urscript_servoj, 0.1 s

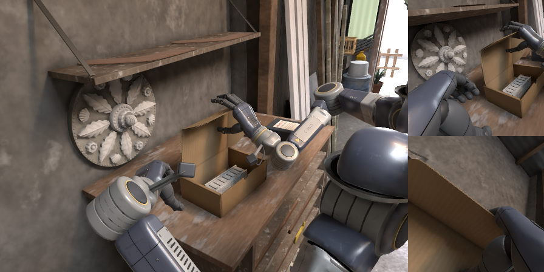R joints 25 81 -112 105 -45 -93 109, 574 -50 224, 99 1 -14, 14 1 99, 78, tips 15 1 124, 21 96 125, 4 91 125, -13 93 122, -28 96 107. L joints 77 56 -46 100 104 -86 -11, 435 272 179, 6 -57 -82, -81 45 -38, 56, tips 15 -11 125, 21 -82 125, 4 -82 125, -13 -83 122, -27 -85 109. Torso joints 503. Base. Camera 18 609 559, 62 -66 -42, -74 -67 -6
servoj([0.4449, 1.4097, -1.9567, 1.8333, -0.7819, -1.6238, 1.9066]) # right
rq_move(48) # right
set_thumb([0.015, 0.001, 0.124]) # right
set_index([0.021, 0.096, 0.125]) # right
set_middle([0.004, 0.091, 0.125]) # right
set_ring([-0.013, 0.093, 0.122]) # right
set_little([-0.028, 0.096, 0.107]) # right
servoj([1.3456, 0.9722, -0.8102, 1.7499, 1.8117, -1.5013, -0.1986]) # left
rq_move(106) # left
set_thumb([0.015, -0.011, 0.125]) # left
set_index([0.021, -0.082, 0.125]) # left
set_middle([0.004, -0.082, 0.125]) # left
set_ring([-0.013, -0.083, 0.122]) # left
set_little([-0.027, -0.085, 0.109]) # left
set_torso([0.503])
set_base([0.000, 0.000, 0.0000])

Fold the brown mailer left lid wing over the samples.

servoj([0.4266, 1.3806, -1.9814, 1.7833, -0.8307, -1.6439, 1.9353]) # right
rq_move(29) # right
set_thumb([0.015, -0.004, 0.124]) # right
set_index([0.021, 0.100, 0.125]) # right
set_middle([0.004, 0.097, 0.125]) # right
set_ring([-0.013, 0.098, 0.122]) # right
set_little([-0.027, 0.100, 0.105]) # right
servoj([1.3449, 0.9730, -0.8099, 1.7481, 1.8121, -1.5014, -0.1990]) # left
set_base([0.000, 0.000, 0.0005])
